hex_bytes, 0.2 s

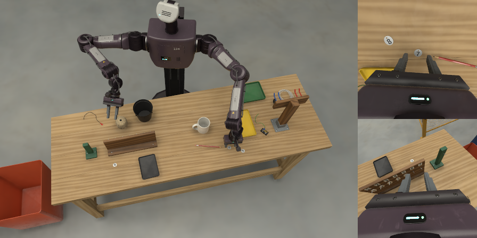R -401 1506 816, -15 64 -75, -98 0 20, 36. L 332 1693 711, 0 100 0, -100 0 -9, 50. Base. Camera 1729, 0 88 47, 100 0 0

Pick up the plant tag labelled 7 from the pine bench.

800800800800800800ABF7F27F08ED8067F3802949800800800
